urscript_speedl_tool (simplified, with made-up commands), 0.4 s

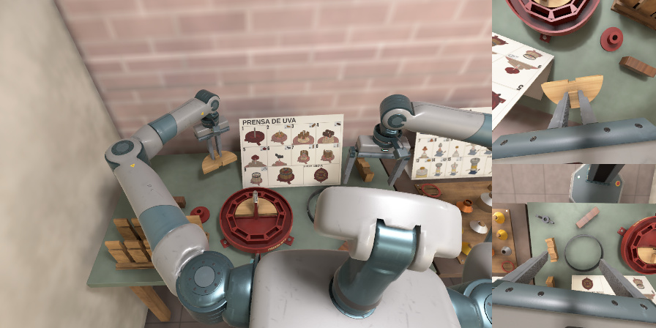R 357 675 573, 0 100 0, -99 0 12, 128. L -162 779 824, -1 100 1, -87 0 -50, 21. Base. Camera 925, -3 71 70, 100 5 0

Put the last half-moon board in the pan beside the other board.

right: speedl(in_tool([0.000, 0.001, 0.000, 0.00, 0.00, 0.00]), a=5)
right: rq_move(0)
left: speedl(in_tool([0.183, 0.078, -0.146, 0.01, 0.00, -1.56]), a=5)
left: rq_move(254)
set_base([0.000, 0.000, 0.000])
